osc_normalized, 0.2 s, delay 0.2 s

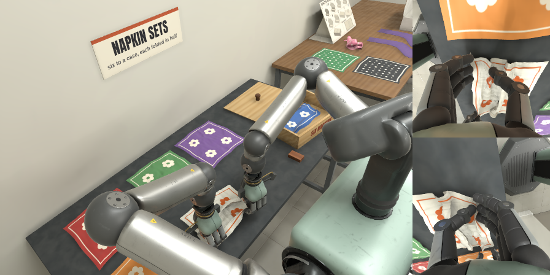R 400 -81 49, -1 0 -100, -98 18 0, 0, tips 0 -19 143, 23 -5 144, 0 -1 146, -23 -5 144. L 428 110 49, 0 0 -100, 100 -6 0, 28, tips 0 23 145, 23 -22 146, 0 -23 147, -23 -22 147. Base. Camera -4 435 934, 59 -49 -64, -69 -72 -9

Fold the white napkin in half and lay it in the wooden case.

[0.000, 0.000, 0.000, 0.000, 0.000, 0.000, 1.00, 0.000, 0.000, 0.000, 0.000, 0.000, 0.000, 0.000, 0.000, 0.000, 0.000, 0.000, 0.000, -0.007, -0.008, -0.004, 0.000, 0.000, 0.000, 0.50, 0.000, 0.000, 0.000, 0.000, 0.000, 0.000, 0.000, 0.000, 0.000, 0.000, 0.000, 0.000, 0.000, 0.000, 0.000]
